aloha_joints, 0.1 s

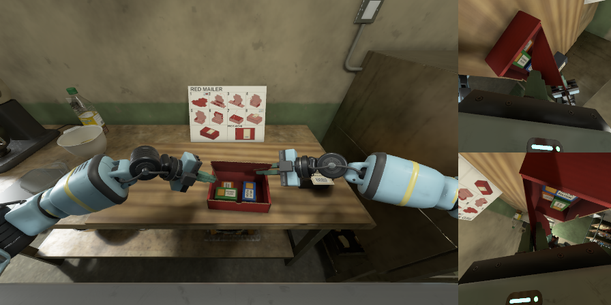R joints 86 57 -91 111 -66 21 -80, 480 -109 1025, 31 84 -45, -84 2 -55, 7. L joints 66 46 -62 116 -102 50 -89, 450 60 1015, 24 -74 -63, 41 -51 76, 0. Torso joints 496. Base. Head 0 42. Camera 125 0 1428, 74 0 -67, 0 -100 0
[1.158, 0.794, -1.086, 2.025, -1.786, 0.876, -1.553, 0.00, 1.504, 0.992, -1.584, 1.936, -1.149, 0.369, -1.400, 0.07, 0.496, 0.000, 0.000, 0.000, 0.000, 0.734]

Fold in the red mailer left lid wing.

[1.114, 0.806, -1.103, 2.041, -1.824, 0.842, -1.555, 0.04, 1.470, 1.029, -1.660, 2.014, -1.247, 0.160, -1.547, 0.00, 0.497, 0.000, 0.000, 0.000, 0.001, 0.733]
